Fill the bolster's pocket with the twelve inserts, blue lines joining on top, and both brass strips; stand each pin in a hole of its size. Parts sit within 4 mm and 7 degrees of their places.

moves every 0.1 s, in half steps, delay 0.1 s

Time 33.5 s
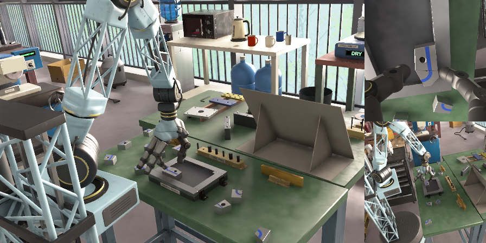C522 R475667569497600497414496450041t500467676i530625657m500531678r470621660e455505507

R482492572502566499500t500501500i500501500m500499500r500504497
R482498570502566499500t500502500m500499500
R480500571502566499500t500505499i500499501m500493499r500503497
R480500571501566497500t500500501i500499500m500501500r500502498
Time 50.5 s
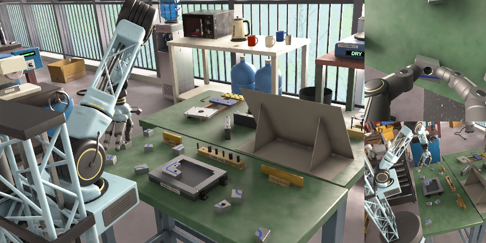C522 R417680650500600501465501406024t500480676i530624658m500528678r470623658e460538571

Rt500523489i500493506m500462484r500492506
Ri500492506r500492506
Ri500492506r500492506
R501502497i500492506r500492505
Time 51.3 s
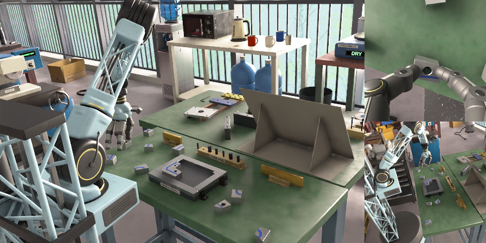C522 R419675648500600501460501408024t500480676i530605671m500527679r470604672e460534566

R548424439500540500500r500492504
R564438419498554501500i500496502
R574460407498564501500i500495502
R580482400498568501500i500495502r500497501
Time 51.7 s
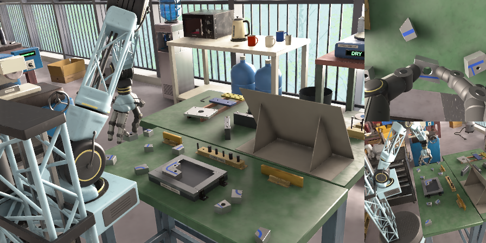C522 R432662632501600501428501430024t500480676i530599675m500527679r470597676e457519546

R583494398498570501500
R583498398498570501500
R581498397498570501500
R581498399498570501500
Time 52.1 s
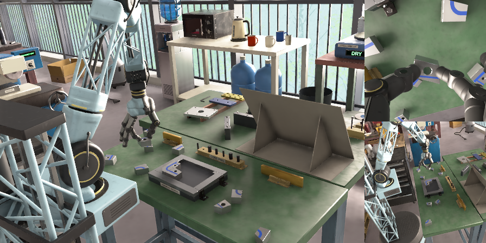C522 R448662612500600501404501470024t500480676i530595676m500527679r470594676e454511533

R583498398498568501500
R581498397498568501500
R581502397498570501500
R578504401497568499500
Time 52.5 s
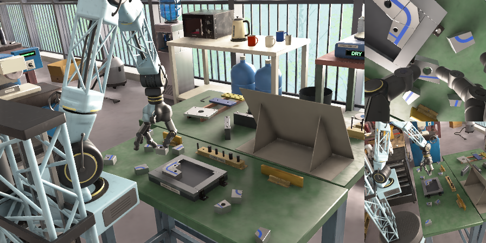C522 R466662590499600500403499523024t500480676i530595676m500527679r470594676e449505520

R570508413497558499500
R557512429498548501500
R540510451498534501500
R524506470497520499500
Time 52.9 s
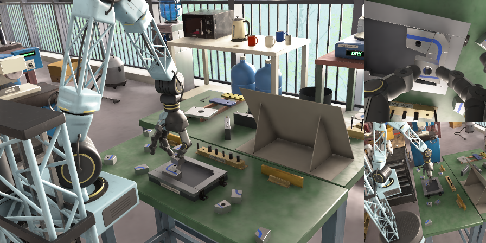C522 R481665572498600500422499563024t500480676i530595676m500527679r470594676e448503512

R510502487497508499500
hold
hold
hold
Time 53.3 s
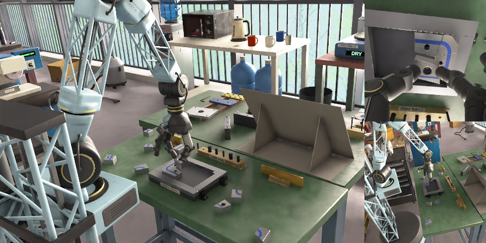C522 R483666570498600499425499566024t500480676i530595676m500527679r470594676e449504512

R500504500
R503514501
R503524501
R500530500
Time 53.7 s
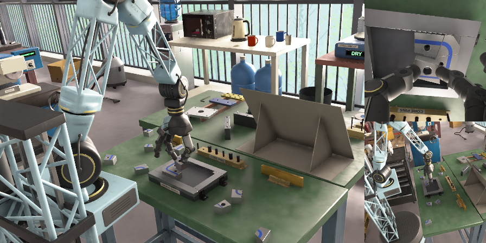C522 R483668571498600499425499566024t500479676i530595676m500526678r470594676e451505514

R497532499
R495534498497500499500
R494514502
R493500499
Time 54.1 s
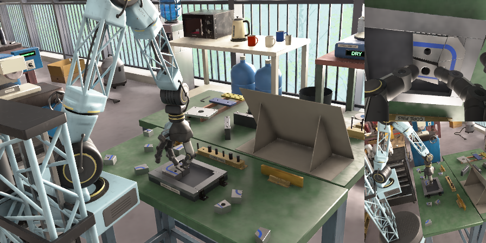C522 R483674570499600498425500566024t500477677i530595676m500525678r470594676e455507517

hold
hold
R496496502
hold
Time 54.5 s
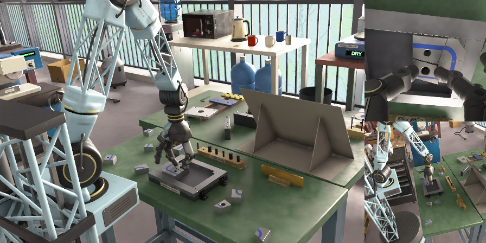C522 R483674570499600498425501566024t500477677i530595676m500525678r470594676e455507518

hold
R497496503501498502500
R497496503501496502500
R497498503501494502500
R496498506
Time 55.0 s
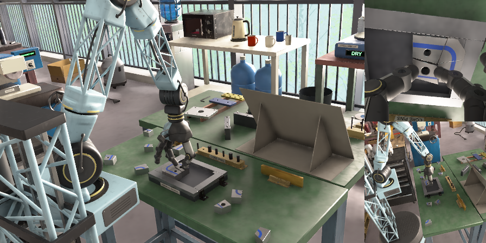C522 R483674570499600498424501565024t500477677i530595676m500524678r470594676e455507518

hold
R497496503502498499500
hold
hold
